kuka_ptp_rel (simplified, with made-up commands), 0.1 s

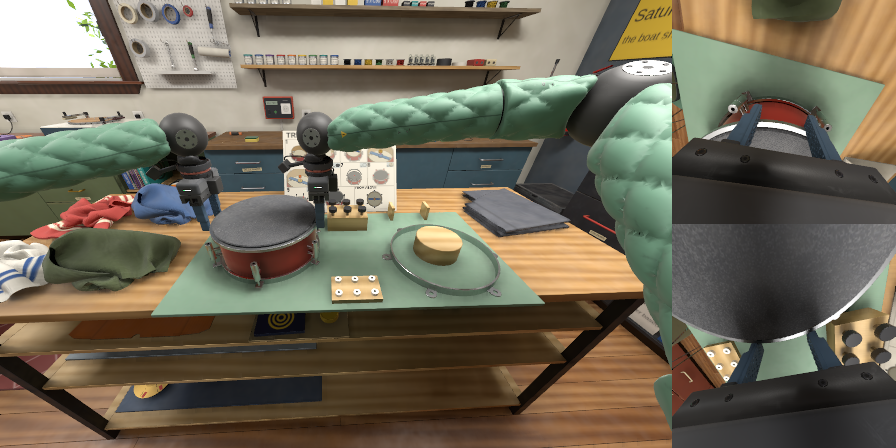R joints 114 24 -103 107 -70 82 -14, 672 54 115, -1 -1 -100, 100 5 -1, 60. L joints 107 64 -95 118 101 -96 -33, 656 339 114, 0 1 -100, 100 6 0, 61. Torso joints 483. Base. Head 1 32. Camera 151 5 423, 84 1 -54, 2 -100 0

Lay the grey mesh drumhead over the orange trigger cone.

R: PTP_REL {A1 0.00, A2 0.32, A3 -0.01, A4 0.19, A5 -0.05, A6 0.05, A7 -0.11}
R: GRIP(60.1)
L: PTP_REL {A1 -0.04, A2 0.26, A3 0.05, A4 -0.05, A5 -0.06, A6 -0.09, A7 -0.30}
L: GRIP(60.3)
